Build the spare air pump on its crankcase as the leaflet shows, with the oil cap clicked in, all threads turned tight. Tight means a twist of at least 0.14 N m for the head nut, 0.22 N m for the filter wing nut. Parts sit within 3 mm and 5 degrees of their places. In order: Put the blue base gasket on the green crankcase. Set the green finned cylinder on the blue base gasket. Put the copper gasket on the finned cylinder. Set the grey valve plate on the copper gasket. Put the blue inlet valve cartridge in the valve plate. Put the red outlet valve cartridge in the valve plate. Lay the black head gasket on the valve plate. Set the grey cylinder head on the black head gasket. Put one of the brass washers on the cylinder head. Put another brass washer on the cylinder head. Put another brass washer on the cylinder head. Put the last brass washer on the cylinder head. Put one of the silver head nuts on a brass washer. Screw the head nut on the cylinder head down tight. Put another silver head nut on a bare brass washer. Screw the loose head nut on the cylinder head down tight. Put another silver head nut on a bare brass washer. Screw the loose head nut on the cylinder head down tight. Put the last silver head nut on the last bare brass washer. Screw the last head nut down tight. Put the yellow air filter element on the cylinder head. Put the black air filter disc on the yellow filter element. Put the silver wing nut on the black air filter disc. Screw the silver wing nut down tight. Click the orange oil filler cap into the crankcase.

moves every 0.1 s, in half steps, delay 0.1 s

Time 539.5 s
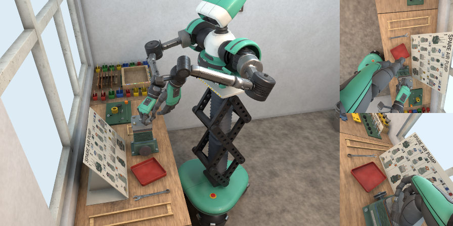C534 R465718547500600501442501419008t517530606i521561608m507544564r490541557l479541551e471658651 L481652502437541565476409534010t569412587i529391620m505384627r482390621l459407604e584639495

R500498497497414500500t501501500i498502500m500500506r500499504l500498505
R500498497499418498500i498500499m500500506r500500507l500499504
R499498498499418498500i498499499m500500506
R500500500499416498500m500500505l500500502
R502500499499418498500r500500502
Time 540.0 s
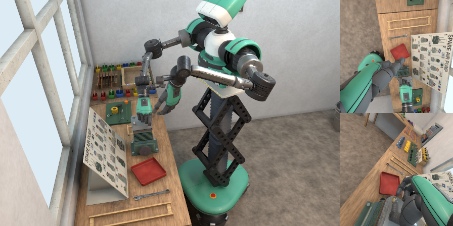C534 R465717547500600500524501403009t517529606i518564608m507544571r491540564l478540556e472661650 L481652502437541565476409534010t569412587i529391620m505384627r482390621l459407604e584639495

R503498498497444500500r500500502
Rl501500502
R501500502
hold
Rt500502500i500498500l500500501
